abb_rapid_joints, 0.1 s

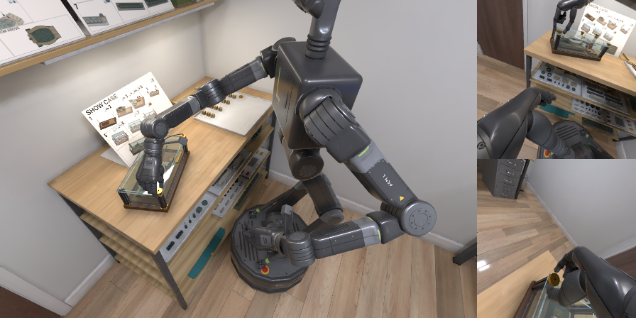R joints 63 2 -68 61 74 -58 -30, 513 130 127, 3 3 -100, 21 98 4, 18, tips 15 24 124, 15 70 125, 6 44 74, -10 41 65, -21 40 58. L joints -51 27 27 123 86 -63 -6, 153 259 54, -21 -73 -66, -97 9 21, 96, tips 15 12 123, 21 -106 124, 4 -106 125, -13 -107 122, -28 -104 102. Torso joints 395. Base. Camera 286 685 804, -8 -71 -70, -99 10 1
T_ROB_R: MoveAbsJ [62.6,1.8,-67.9,61.1,73.6,-57.6,-30.2], vmax, fine, tool0;
T_ROB_R: g_MoveTo 17.7;
T_ROB_R: Set_thumb [14.6,24.3,124.2];
T_ROB_R: Set_index [15.0,70.2,125.0];
T_ROB_R: Set_middle [6.1,43.8,73.6];
T_ROB_R: Set_ring [-9.8,41.4,65.1];
T_ROB_R: Set_little [-21.4,40.3,58.4];
T_ROB_L: MoveAbsJ [-50.6,26.5,26.8,123.0,86.4,-62.8,-5.8], vmax, fine, tool0;
T_ROB_L: g_MoveTo 96.0;
T_ROB_L: Set_thumb [15.1,12.0,123.1];
T_ROB_L: Set_index [21.1,-105.7,124.2];
T_ROB_L: Set_middle [4.0,-106.2,125.3];
T_ROB_L: Set_ring [-12.5,-106.9,121.5];
T_ROB_L: Set_little [-28.1,-104.4,102.2];
Set_torso [395.3];
Set_base [0.0,0.0,0.0];

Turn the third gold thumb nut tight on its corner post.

T_ROB_R: MoveAbsJ [63.5,1.8,-67.8,61.0,73.8,-58.7,-29.9], vmax, fine, tool0;
T_ROB_R: g_MoveTo 18.0;
T_ROB_R: Set_thumb [14.7,24.3,124.3];
T_ROB_R: Set_index [14.8,70.0,124.9];
T_ROB_R: Set_middle [6.3,43.6,74.6];
T_ROB_R: Set_ring [-9.8,40.2,65.3];
T_ROB_R: Set_little [-21.4,39.3,59.1];
Set_base [-0.1,0.0,0.0];
